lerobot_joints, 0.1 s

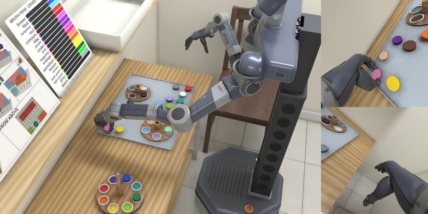R joints 6 12 33 119 16 -100 -33, 402 -342 118, 0 0 -100, 100 0 0, 96, tips 15 -12 123, 21 106 124, 4 106 125, -13 107 122, -28 104 102. L joints 34 67 -80 34 94 -46 -43, 683 293 26, 0 -1 -100, -87 50 0, 28, tips 15 -26 124, 23 -69 125, 6 -69 125, -10 -40 63, -21 -39 57. Torso joints 557. Base. Camera 63 1384 1357, 22 -68 -70, -95 -31 0
{"right_j1.pos": 5.7, "right_j2.pos": 12.4, "right_j3.pos": 32.9, "right_j4.pos": 119.2, "right_j5.pos": 16.4, "right_j6.pos": -99.7, "right_j7.pos": -32.7, "right_grip.pos": 100, "right_thumb_x.pos": 15.0, "right_thumb_y.pos": -12.0, "right_thumb_z.pos": 123.1, "right_index_x.pos": 21.1, "right_index_y.pos": 105.6, "right_index_z.pos": 124.2, "right_middle_x.pos": 4.0, "right_middle_y.pos": 106.3, "right_middle_z.pos": 125.3, "right_ring_x.pos": -12.5, "right_ring_y.pos": 106.7, "right_ring_z.pos": 121.6, "right_little_x.pos": -28.1, "right_little_y.pos": 104.4, "right_little_z.pos": 102.2, "left_j1.pos": 34.3, "left_j2.pos": 67.1, "left_j3.pos": -79.8, "left_j4.pos": 33.5, "left_j5.pos": 94.2, "left_j6.pos": -46.0, "left_j7.pos": -43.0, "left_grip.pos": 29, "left_thumb_x.pos": 15.5, "left_thumb_y.pos": -25.9, "left_thumb_z.pos": 123.6, "left_index_x.pos": 23.4, "left_index_y.pos": -68.9, "left_index_z.pos": 125.0, "left_middle_x.pos": 6.4, "left_middle_y.pos": -69.2, "left_middle_z.pos": 124.8, "left_ring_x.pos": -9.6, "left_ring_y.pos": -40.0, "left_ring_z.pos": 63.3, "left_little_x.pos": -21.0, "left_little_y.pos": -39.2, "left_little_z.pos": 57.0, "t1.pos": 556.6, "forward.pos": 0.0, "left.pos": 0.0, "turn_left.pos": 0.0}

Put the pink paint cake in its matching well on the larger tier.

{"right_j1.pos": 5.7, "right_j2.pos": 12.4, "right_j3.pos": 32.9, "right_j4.pos": 119.2, "right_j5.pos": 16.4, "right_j6.pos": -99.7, "right_j7.pos": -32.7, "right_grip.pos": 100, "right_thumb_x.pos": 14.9, "right_thumb_y.pos": -12.0, "right_thumb_z.pos": 123.1, "right_index_x.pos": 21.1, "right_index_y.pos": 105.6, "right_index_z.pos": 124.3, "right_middle_x.pos": 3.9, "right_middle_y.pos": 106.3, "right_middle_z.pos": 125.3, "right_ring_x.pos": -12.6, "right_ring_y.pos": 106.7, "right_ring_z.pos": 121.6, "right_little_x.pos": -28.2, "right_little_y.pos": 104.3, "right_little_z.pos": 102.2, "left_j1.pos": 35.1, "left_j2.pos": 67.6, "left_j3.pos": -80.1, "left_j4.pos": 35.2, "left_j5.pos": 93.5, "left_j6.pos": -46.5, "left_j7.pos": -41.5, "left_grip.pos": 14, "left_thumb_x.pos": 16.0, "left_thumb_y.pos": -35.2, "left_thumb_z.pos": 121.3, "left_index_x.pos": 23.4, "left_index_y.pos": -62.9, "left_index_z.pos": 124.0, "left_middle_x.pos": 6.4, "left_middle_y.pos": -63.2, "left_middle_z.pos": 122.8, "left_ring_x.pos": -9.7, "left_ring_y.pos": -40.0, "left_ring_z.pos": 60.3, "left_little_x.pos": -20.0, "left_little_y.pos": -39.2, "left_little_z.pos": 55.0, "t1.pos": 556.7, "forward.pos": 0.0, "left.pos": 0.0, "turn_left.pos": 0.0}
